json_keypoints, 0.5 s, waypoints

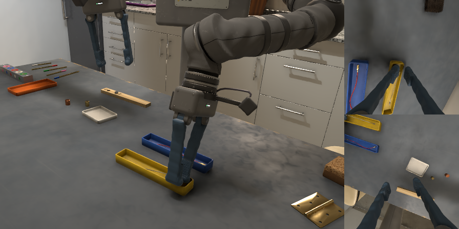R 430 -187 167, 0 15 -99, 0 -99 -15, 60. L 703 32 34, 35 -13 -93, 86 -36 37, 13. Camera 1154 89 369, -90 -15 -42, -18 98 4
{"right": {"points": [430.4, -205.1, 285.6, 430.4, -147.2, 173.0, 430.2, -226.6, 160.9]}, "left": {"points": [661.7, 48.0, 145.3, 717.4, 26.5, 39.9, 689.2, 38.4, 27.7]}}

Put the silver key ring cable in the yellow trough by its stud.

{"left": {"points": [658.7, 60.4, 184.1, 714.4, 38.9, 78.7, 686.1, 50.8, 66.5]}}
